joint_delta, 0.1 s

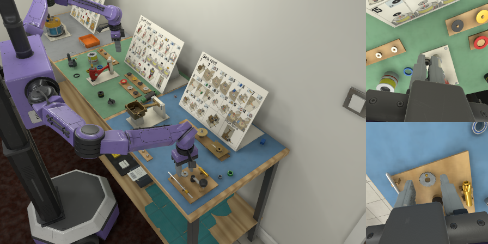R joints 100 77 65 77 -58 -91 -66, 487 -558 35, 0 0 -100, 100 3 0, 44. L joints 140 49 31 99 -38 -83 32, 513 322 144, 0 0 -100, -36 -93 0, 8. Torso joints 719. Base. Camera 105 -1289 1043, 34 66 -67, 89 -45 0

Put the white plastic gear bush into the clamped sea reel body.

R499500500500500501500500 L492443557544524506497492 B500500500
